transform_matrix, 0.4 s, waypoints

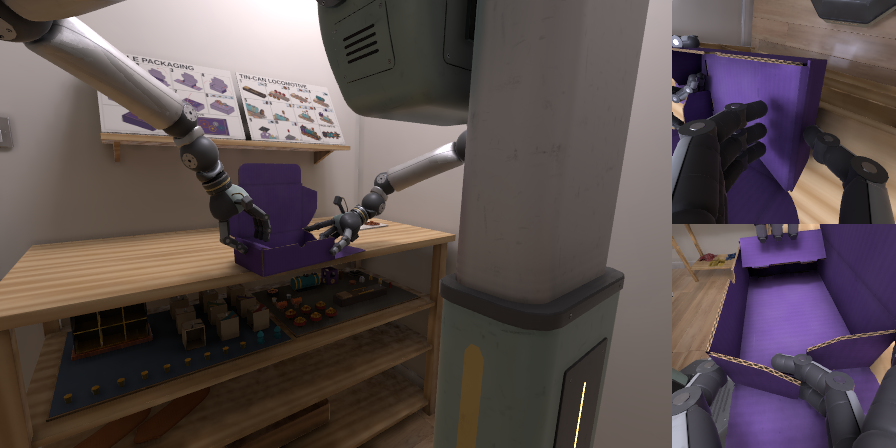R 491 -94 830, -6 89 -45, 100 6 0, 42, tips 0 -64 146, 23 99 132, 0 -4 137, -23 -3 136. L 477 116 875, 5 -48 -88, -10 87 -48, 35, tips 0 28 145, 23 -24 147, 0 -24 146, -23 -25 147. Base. Camera -278 398 1059, 80 -57 -18, -58 -82 1
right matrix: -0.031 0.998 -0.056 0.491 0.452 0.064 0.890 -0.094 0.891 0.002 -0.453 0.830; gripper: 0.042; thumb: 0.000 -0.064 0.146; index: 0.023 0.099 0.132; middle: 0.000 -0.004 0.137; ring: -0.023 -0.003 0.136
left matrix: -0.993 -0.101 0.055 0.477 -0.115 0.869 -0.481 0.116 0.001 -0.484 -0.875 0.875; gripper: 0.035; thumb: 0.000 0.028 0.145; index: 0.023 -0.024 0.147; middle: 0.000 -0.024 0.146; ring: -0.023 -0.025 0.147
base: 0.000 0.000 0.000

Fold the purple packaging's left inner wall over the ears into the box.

right matrix: -0.030 0.998 -0.056 0.492 0.448 0.063 0.892 -0.093 0.893 0.001 -0.449 0.829; gripper: 0.048; thumb: 0.000 -0.072 0.141; index: 0.023 0.092 0.137; middle: 0.000 -0.004 0.138; ring: -0.023 -0.005 0.138
left matrix: -0.993 -0.102 0.054 0.478 -0.116 0.869 -0.481 0.117 0.002 -0.484 -0.875 0.874; thumb: 0.000 0.027 0.145; index: 0.023 -0.024 0.146; middle: 0.000 -0.025 0.146; ring: -0.023 -0.025 0.146
